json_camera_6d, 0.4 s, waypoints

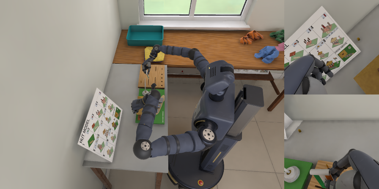R 45 -188 1567, 11 99 12, -96 8 26, 0, tips 15 39 125, 24 51 126, 6 52 125, -10 41 58, -21 40 52. L -24 105 1187, 3 64 77, 98 14 -16, 27, tips 14 -17 124, 15 -76 126, 6 -43 74, -10 -40 66, -21 -40 59. Base. Camera 1187, -4 -64 -77
{"right": {"position": [0.045, -0.188, 1.567], "rotation": [-0.243, 0.141, -0.960, -0.963, 0.082, 0.256], "gripper": 0.000, "thumb": [0.015, 0.039, 0.125], "index": [0.024, 0.051, 0.126], "middle": [0.006, 0.052, 0.125], "ring": [-0.010, 0.041, 0.058], "little": [-0.021, 0.040, 0.052]}, "left": {"position": [-0.024, 0.105, 1.187], "rotation": [0.205, -0.759, 0.619, 0.978, 0.137, -0.156], "gripper": 0.027, "thumb": [0.014, -0.017, 0.124], "index": [0.015, -0.076, 0.126], "middle": [0.006, -0.043, 0.074], "ring": [-0.010, -0.040, 0.066], "little": [-0.021, -0.040, 0.059]}, "base": [0.000, 0.000, 0.000]}

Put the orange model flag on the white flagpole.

{"right": {"position": [0.040, -0.197, 1.508], "rotation": [-0.207, 0.417, -0.885, -0.966, 0.054, 0.252], "gripper": 0.000, "thumb": [0.016, 0.051, 0.121], "index": [0.022, 0.046, 0.124], "middle": [0.006, 0.048, 0.123], "ring": [-0.010, 0.041, 0.057], "little": [-0.021, 0.041, 0.051]}, "left": {"position": [-0.024, 0.105, 1.187], "rotation": [0.205, -0.759, 0.618, 0.978, 0.137, -0.156], "gripper": 0.028, "thumb": [0.015, -0.017, 0.124], "index": [0.015, -0.076, 0.126], "middle": [0.006, -0.043, 0.075], "ring": [-0.010, -0.040, 0.066], "little": [-0.021, -0.040, 0.059]}, "base": [0.000, 0.000, 0.000]}
